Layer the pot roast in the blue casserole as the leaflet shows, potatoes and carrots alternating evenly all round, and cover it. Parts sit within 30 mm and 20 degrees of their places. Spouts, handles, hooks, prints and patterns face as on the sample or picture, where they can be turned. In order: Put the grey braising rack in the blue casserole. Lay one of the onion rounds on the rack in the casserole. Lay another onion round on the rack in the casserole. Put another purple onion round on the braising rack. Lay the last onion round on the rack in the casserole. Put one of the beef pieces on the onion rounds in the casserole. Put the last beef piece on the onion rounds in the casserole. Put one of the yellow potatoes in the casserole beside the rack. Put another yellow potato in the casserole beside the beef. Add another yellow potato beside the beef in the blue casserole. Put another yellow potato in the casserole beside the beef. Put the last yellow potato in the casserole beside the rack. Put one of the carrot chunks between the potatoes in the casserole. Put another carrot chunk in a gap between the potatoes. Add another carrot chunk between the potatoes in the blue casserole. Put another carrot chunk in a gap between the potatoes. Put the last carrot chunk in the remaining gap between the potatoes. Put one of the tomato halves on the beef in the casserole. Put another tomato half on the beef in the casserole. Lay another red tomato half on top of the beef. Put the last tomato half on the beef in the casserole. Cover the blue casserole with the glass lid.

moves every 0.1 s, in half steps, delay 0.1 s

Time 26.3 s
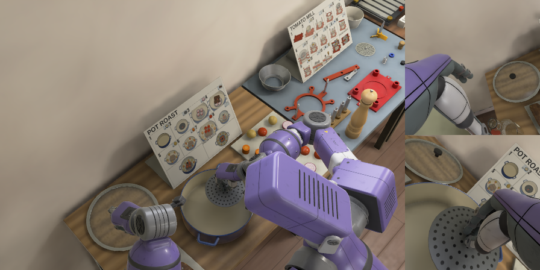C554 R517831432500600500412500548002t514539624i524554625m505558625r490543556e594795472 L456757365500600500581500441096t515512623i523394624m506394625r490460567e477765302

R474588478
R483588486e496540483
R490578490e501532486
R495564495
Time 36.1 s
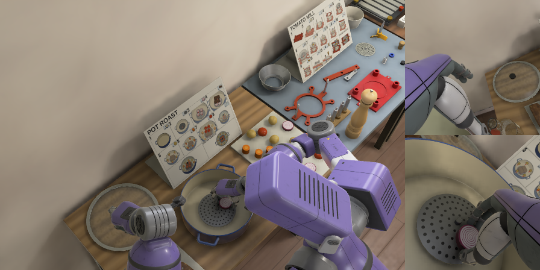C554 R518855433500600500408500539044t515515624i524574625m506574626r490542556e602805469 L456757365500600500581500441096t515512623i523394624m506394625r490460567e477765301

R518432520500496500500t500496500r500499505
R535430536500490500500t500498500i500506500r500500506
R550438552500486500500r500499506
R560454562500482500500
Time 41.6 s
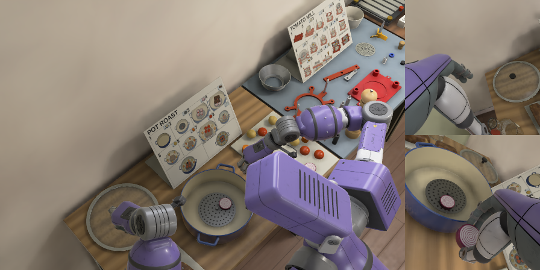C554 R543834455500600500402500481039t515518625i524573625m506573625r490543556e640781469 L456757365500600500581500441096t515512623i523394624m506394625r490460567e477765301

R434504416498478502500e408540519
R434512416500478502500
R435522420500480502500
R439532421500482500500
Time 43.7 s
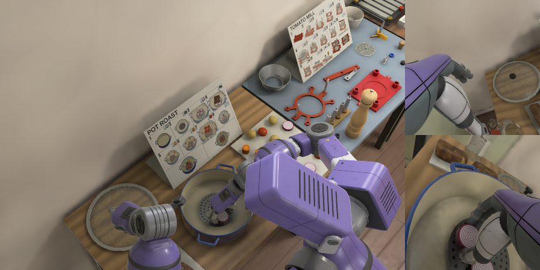C554 R515855419500600500411500454043t515516625i524575626m506575625r490543556e601807468 L456757365500600500581500441096t515512623i523394624m506394625r490460567e477765301

R529428517500494500500t500495500i500507500m500507500r500499505
R550426531500490500500r500499505
R569436542500486498500r500499506
R584456549500482498500r500499505
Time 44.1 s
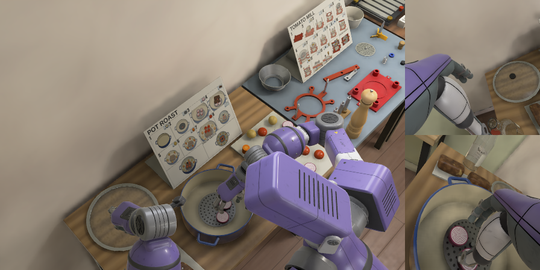C554 R523840424499600500413499450056t515511625i524582626m507582625r490542561e606798472 L456757365500600500581500441096t515512623i523394624m506394625r490460567e477765301

R589474552500480500500r500499504
R594486555500478500500
R594496555498476498500r500500501
R594500557498474498500r500500501
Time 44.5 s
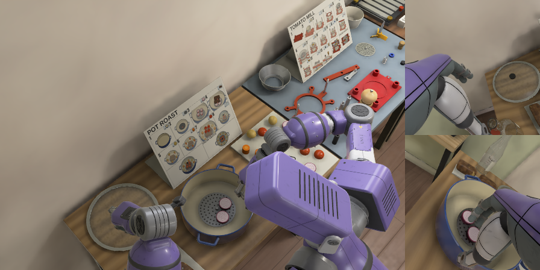C554 R542834435499600500422500437056t515511625i524582626m507582625r490540565e628788473 L456757365500600500581500441096t515512623i523394624m506394625r490460567e477765301

R592502557500476500500
R594504557500476498500
R594502555500474498500
R592502555500474498500
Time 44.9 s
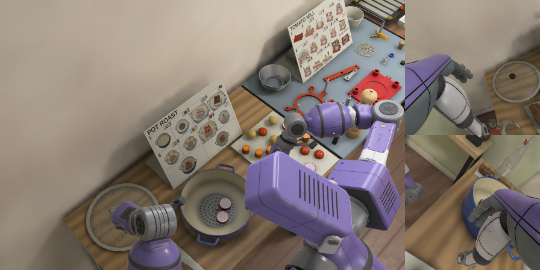C554 R560834445499600500433500426056t515511625i524582626m507582625r490540566e647776466 L456757365500600500581500441096t515512623i523394624m506394625r490460567e477765301

R594504557500476498500
R596506558500476498500
R596508558500476498500e530476474
R592512555500478500500e525484477
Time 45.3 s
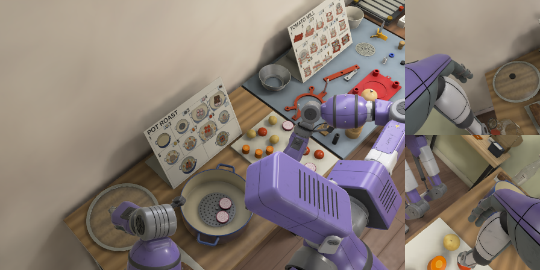C554 R583835459500600500449500414056t515511625i524582626m507582625r490540566e657767460 L456757365500600500581500441096t515512623i523394624m506394625r490460567e477765301

R587514552500482500500
R571520542500486498500
R549522529500490498500
R523516515
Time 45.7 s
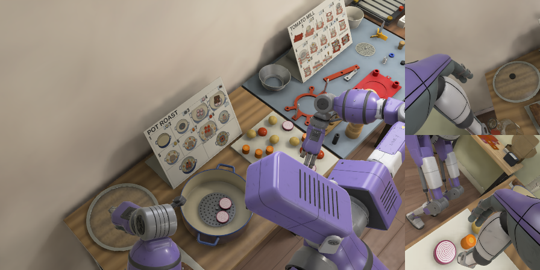C554 R599838469499600499460499408056t515511625i524582626m507582625r490540566e661763455 L456757365500600500581500441096t515512623i523394624m506394625r490460567e477765301

hold
R500502500
hold
R500504500
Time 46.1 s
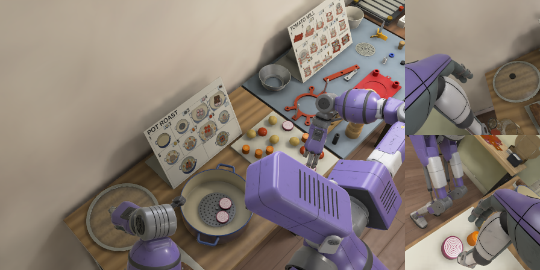C554 R601840470499600500461499408056t515511625i524582626m507582625r490540566e661763455 L456757365500600500581500441096t515512623i523394624m506394625r490460567e477765301

R500524500500500498500
R502548500
R502564500
R502568500502498500500
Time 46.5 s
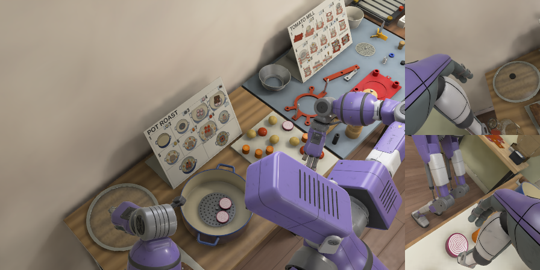C554 R601845470500600500461500408056t515511625i524582626m507582625r490540566e660765457 L456757365500600500581500441096t515512623i523394624m506394625r490460567e477765301

R500556500
R500536500
R500516502
R500506500
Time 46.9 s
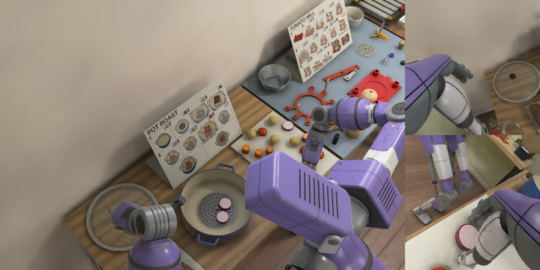C554 R601857470500600500462500408056t515511625i524582626m507582625r490540566e657769460 L456757365500600500581500441096t515512623i523394624m506394625r490460567e477765301

hold
hold
Rt500505500i500495500m500495500
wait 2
Rt500504500i500495500m500495500
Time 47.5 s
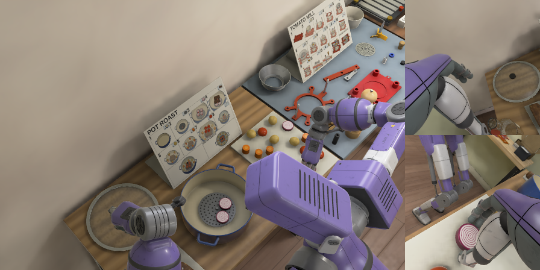C554 R601857470500600500462500407051t515513625i524580626m507579625r490540566e657769460 L456757365500600500581500441096t515512623i523394624m506394625r490460567e477765301

Rt500504500i500495500m500495500
Rt500504500i500495500m500495500
Rt500505500i500494500m500495500
Rt500500499m500501500
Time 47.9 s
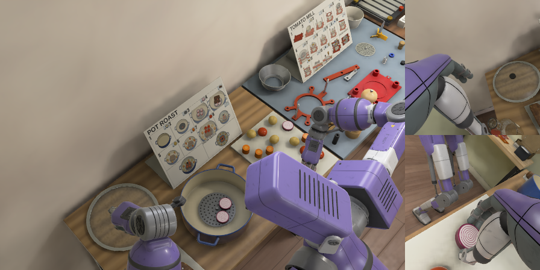C554 R601857470500600500462500408044t515516625i524577626m507574625r490540566e657769460 L456757365500600500581500441096t515512623i523394624m506394625r490460567e477765301

Ri499494500m500501500
Ri499493500
hold
Rt500503500i500497499m500498499
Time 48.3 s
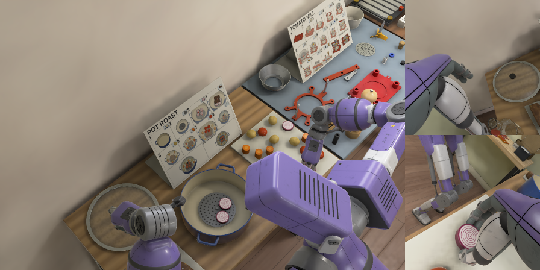C554 R601857470500600500462500408044t515516624i524574626m507574625r490540566e657769460 L456757365500600500581500441096t515512623i523394624m506394625r490460567e477765301

Rt500509500i500496499m500496499r500500498
Rt500511499i499496499m500496499r500500497
R500490500i499495499
R500468500t501509499i499493499m500495499r500500497
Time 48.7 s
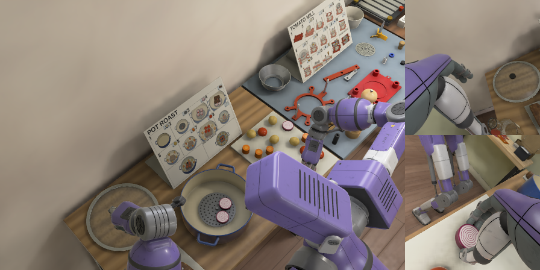C554 R601857470500600500462500408041t515517624i524573626m507573625r490540564e657769460 L456757365500600500581500441096t515512623i523394624m506394625r490460567e477765301

R497450497r500500497
R491446496
R491460496r500500497
hold
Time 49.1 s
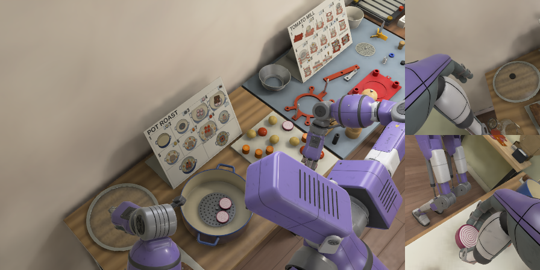C554 R601850470500600501462501408039t515518624i524572626m507572625r490540561e659766458 L456757365500600500581500441096t515512623i523394624m506394625r490460567e477765301

hold
Ri500495499m499497500r500501498
hold
R493486496498500500500
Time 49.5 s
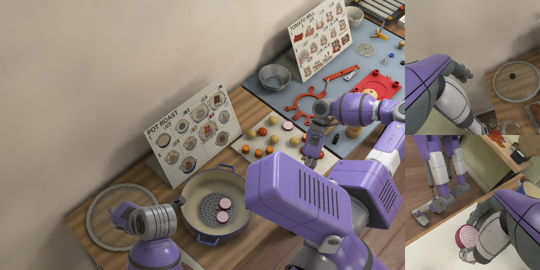C554 R600846469500600501462501408039t515517624i524572626m507572625r490541558e659765457 L456757365500600500581500441096t515512623i523394624m506394625r490460567e477765301

R479464491m500497499r500501499
R459450481
R435448469
R417460459r500501499
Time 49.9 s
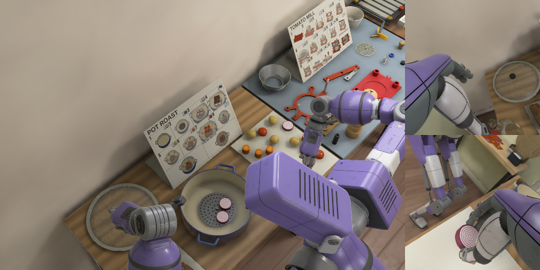C554 R595840467500600500462500408039t515517624i524572626m506571625r490542557e659765457 L456757365500600500581500441096t515512623i523394624m506394625r490460567e477765301

R405478455
R403492454
R400498454
R402500454
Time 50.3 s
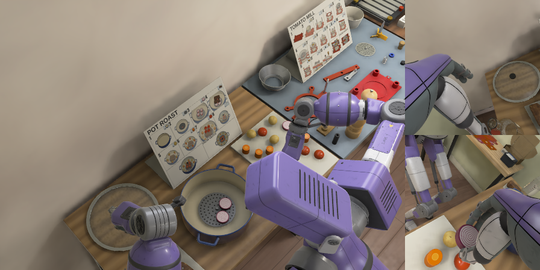C554 R579834459501600500462500407039t515517624i524572626m506571625r490543556e651773464 L456757365500600500581500441096t515512623i523394624m506394625r490460567e477765301

R400500452e423548534
R404498452500502502500
R403498454
R402502452
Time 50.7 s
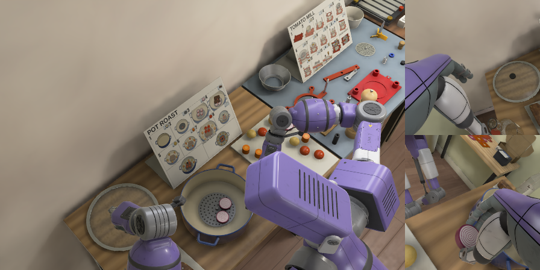C554 R555834448501600500462500408039t515517624i524572626m506571625r490543556e633783472 L456757365500600500581500441096t515512623i523394624m506394625r490460567e477765302

R402506454
R402508452
R402512452
R405518455e402520489
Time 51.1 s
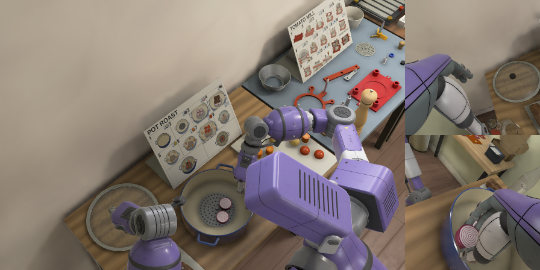C554 R533835438501600500461500408039t515517624i524572626m506571625r490543556e611792474 L456757365500600500581500441096t515512623i523394624m506394625r490460567e477765302

R407526455e404520481
R411538458e411524475
R417552459e419528468
R430562466e435530468
